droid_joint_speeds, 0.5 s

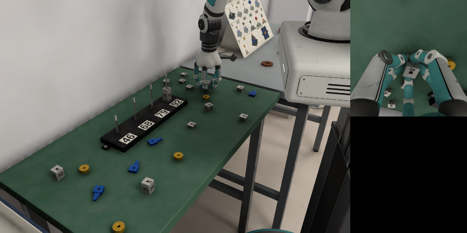R joints 50 57 100 -1 22 -95, 382 -404 25, 0 0 -100, 70 72 0, 21, tips 0 -17 146, 18 -6 146, 13 17 146, -10 14 146, -15 -7 145. Torso joints 870. Base. Camera 240 763 599, 20 -83 -53, -97 -22 -2

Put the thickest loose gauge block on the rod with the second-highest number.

[-0.14, -0.29, 0.18, -0.01, 0.13, 0.19, 0.96, 0.000, -0.002, 0.000, 0.000, 0.000, 0.000, 0.000, 0.000, 0.000, 0.000, 0.000, 0.000, -0.007, 0.003, 0.003, 0.000, 0.000, 0.000, 0.000]
